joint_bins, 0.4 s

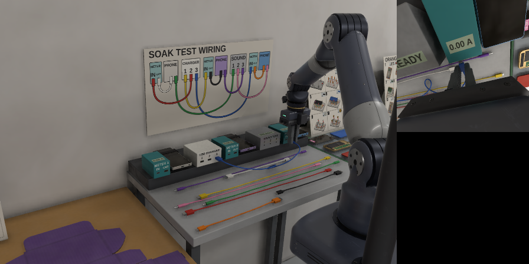R joints 25 46 75 0 58 -25, 527 -219 67, 0 0 -100, -1 -100 0, 11. Torso joints 524. Base. Camera -379 798 591, 78 -51 -35, -54 -84 1

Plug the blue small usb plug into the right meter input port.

126 135 115 128 134 129 1 128 128 128 128
